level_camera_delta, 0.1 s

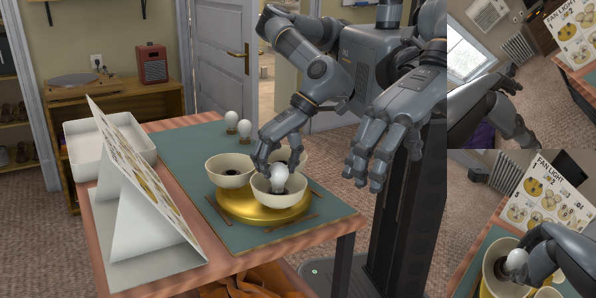R 108 389 746, 0 100 0, -98 0 -22, 39, tips 17 19 123, 26 75 124, 6 74 124, -14 42 57. L 219 242 472, 0 100 0, 88 0 48, 96, tips 17 13 122, 29 -106 123, 6 -107 125, -18 -107 121. Camera 518, -1 41 91, 100 3 0

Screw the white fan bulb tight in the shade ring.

R499500501500511500485t501518497i499491499m500492498r500499500 L499500501500500500500
